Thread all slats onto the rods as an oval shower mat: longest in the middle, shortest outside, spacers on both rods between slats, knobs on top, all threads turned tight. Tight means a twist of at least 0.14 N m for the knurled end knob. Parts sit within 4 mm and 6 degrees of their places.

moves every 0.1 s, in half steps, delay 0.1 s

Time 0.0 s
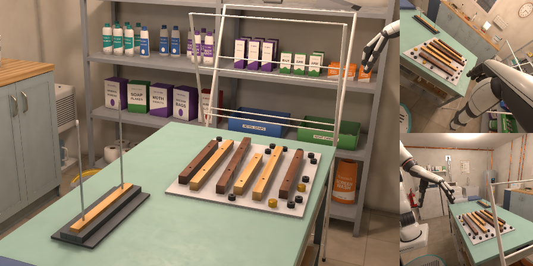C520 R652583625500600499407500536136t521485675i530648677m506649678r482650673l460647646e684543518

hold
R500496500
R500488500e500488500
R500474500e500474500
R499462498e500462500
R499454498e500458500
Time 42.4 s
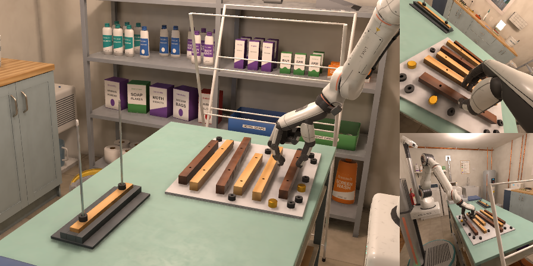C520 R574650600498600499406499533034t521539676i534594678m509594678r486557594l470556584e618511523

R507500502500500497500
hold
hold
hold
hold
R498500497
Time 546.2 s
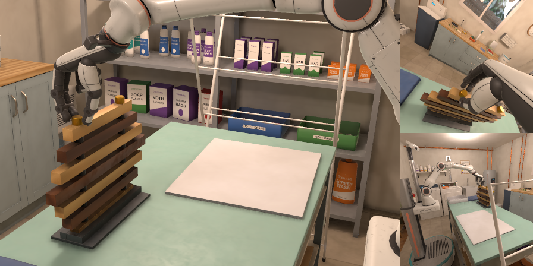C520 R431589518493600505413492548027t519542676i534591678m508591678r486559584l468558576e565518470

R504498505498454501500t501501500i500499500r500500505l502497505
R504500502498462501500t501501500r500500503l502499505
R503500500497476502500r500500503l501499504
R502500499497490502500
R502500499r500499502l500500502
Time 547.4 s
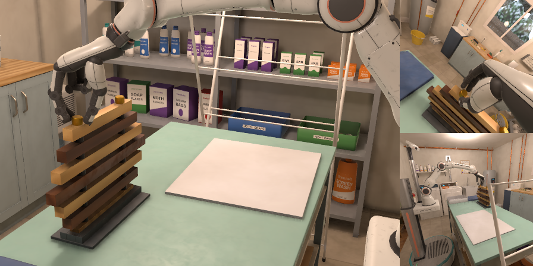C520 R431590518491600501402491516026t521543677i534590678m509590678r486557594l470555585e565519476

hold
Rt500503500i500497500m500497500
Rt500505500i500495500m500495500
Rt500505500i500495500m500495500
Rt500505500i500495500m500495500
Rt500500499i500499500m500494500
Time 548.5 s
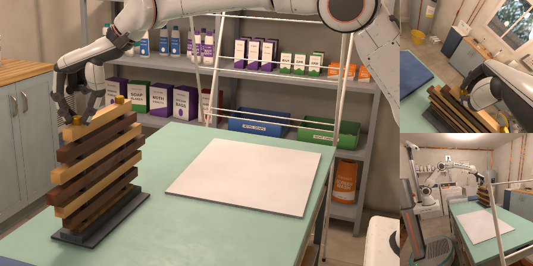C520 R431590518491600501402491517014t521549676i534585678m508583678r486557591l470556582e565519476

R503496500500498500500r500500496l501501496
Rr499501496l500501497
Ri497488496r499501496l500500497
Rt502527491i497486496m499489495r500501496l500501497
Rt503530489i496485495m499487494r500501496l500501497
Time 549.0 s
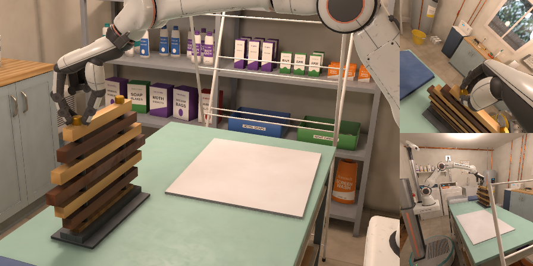C520 R431590518492600501402492516013t521549676i535584678m509583677r486558585l470557576e565520476

R503494500t503533487i496483493m499485493l500501497
Rt503532487r499502498l500501498
R501492502l500501499
Rr499502499
hold
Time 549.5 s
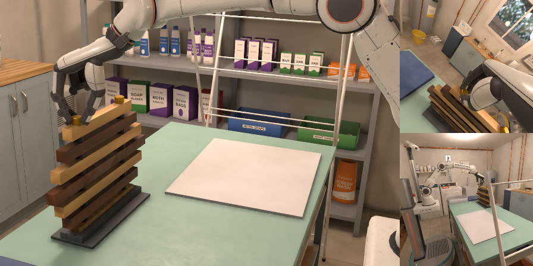C520 R431590518492600501402492516012t521550676i534585678m508583677r486560580l469559572e565520476

hold
R503492500501506502500
R503492500501512502500
R504492499500514500500
R503492498500514500500
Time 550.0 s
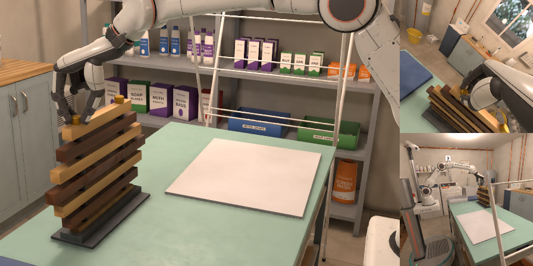C520 R431590518492600502403492521012t520551676i534584678m508583678r485560580l469559572e565519475

R502492499500516500500
R503492500501516502500
R503492500501514502500
R504492499500514500500
R502492499500514500500
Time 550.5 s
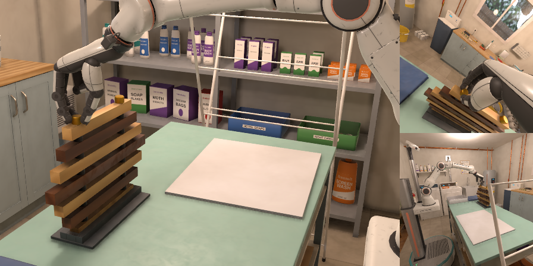C520 R431590518492600502407492535011t518551676i534584678m508583678r485560580l469559572e565518473

R502492499503514500500t507530488i496482493r500501499
R503492500503514500500
R504492499500516500500t509530488
R503494500500516500500
R502494499500514500500
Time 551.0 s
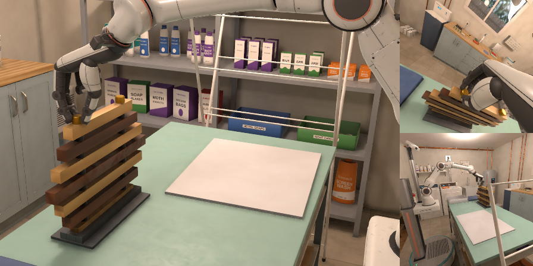C520 R431590518493600504412492548011t516551676i534583677m508584678r486561579l469559572e565518471

R503494500500514500500t512530488i496484494m500484492
R503492500501514502500
hold
Rt514531488m500483492
hold
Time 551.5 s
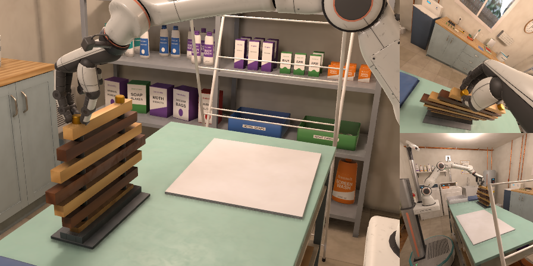C520 R431590518492600505417491555011t515551676i534582677m508584678r486561579l469559572e565518470

hold
R503494500t508516495i498492497m500491496
Rt499500500i500499500m499500500
R503494500499502498500t500499500i500501500m500501500
Rt501499500i500502500m500501500
Rt501500499i499501499m500502499
R506496501500500500500t501499499i499502499m500503499
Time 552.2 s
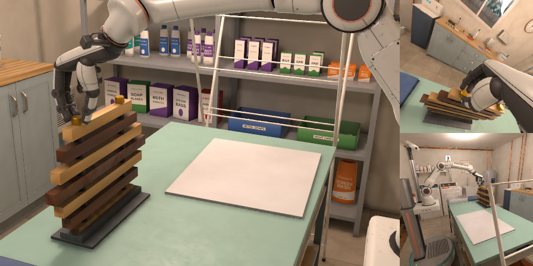C520 R431589518493600505417492556017t515547676i535585678m508586678r486561579l469559572e564518470

R504480499t503492500i500508500m500508500r500498505l501498504
R509462498t506485500i500515500m500513500l500498504
R526452491t505483501i499518501m500516501r500498509l501497508
R548454481t503484500i499517500m501517500r500498507l500499505
R569460472t501488501i500512500m501512500r500499507l501500504
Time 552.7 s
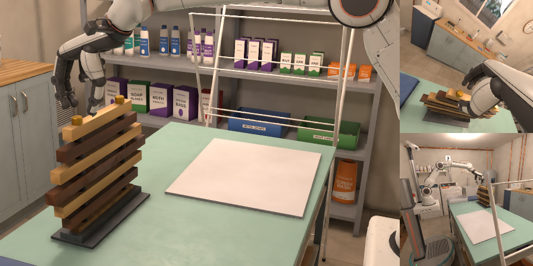C520 R434581516493600505417491556051t520530676i534603678m508603678r486558588l469556579e567516469

R584470468i500506500r500500503l501500502
R589476468m500502500r500500503l501500502
R587476466l500500502
R581478468l500500502
R578480470
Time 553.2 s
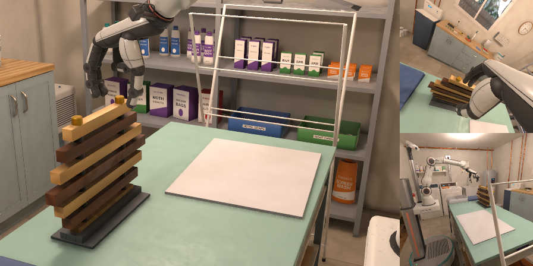C520 R456573507491599505418490556070t521521677i534612678m509612678r486557593l469556583e589505462

R560484477l501499501
R542488483
R521496491
hold
hold
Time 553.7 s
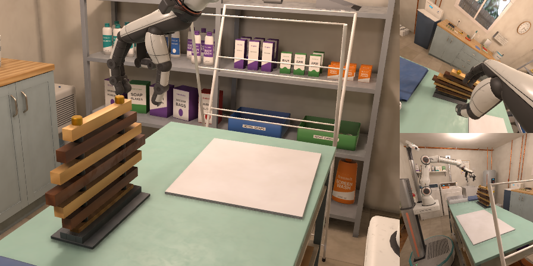C520 R468570502492600505418491556070t521521677i534612678m509612678r486557594l470555584e603501458

hold
hold
hold
R503500500
hold
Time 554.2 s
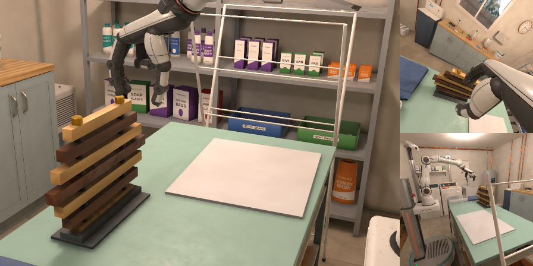C520 R468570502493600505417492556070t521521677i534612678m509612678r486557594l470555584e602501458

R503500500
hold
hold
hold
hold
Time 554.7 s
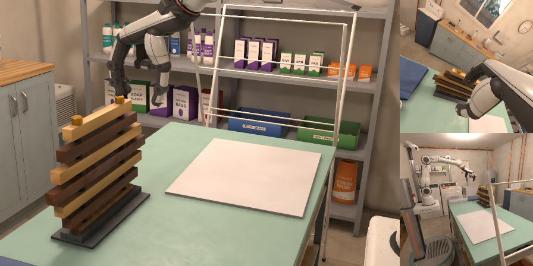C520 R468571502493600505417492556070t521521677i534612678m509612678r486557594l470555584e602501458

done
